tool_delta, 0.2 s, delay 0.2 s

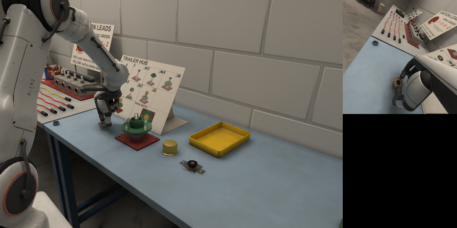R -282 474 999, 0 100 -1, -47 0 88, 16, tips 24 40 155, 24 93 157, 9 62 91, -14 59 81, -31 59 73. Camera 492, 1 39 92, 100 -2 0

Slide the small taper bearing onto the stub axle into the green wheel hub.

R486476441500500493486t501507497i501492497m500502499r500501499l501500500
